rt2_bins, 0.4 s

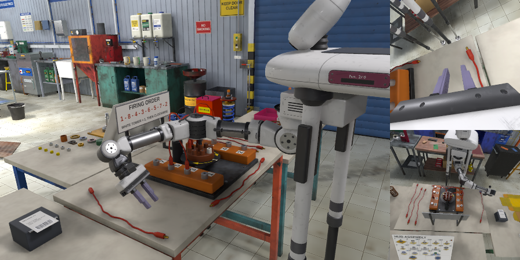R 527 424 99, -57 -28 -77, -13 96 -25, 28. Base. Camera -256 992 662, 67 -68 -31, -72 -69 -4

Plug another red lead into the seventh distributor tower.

0 100 152 109 155 170 155 190 128 128 128
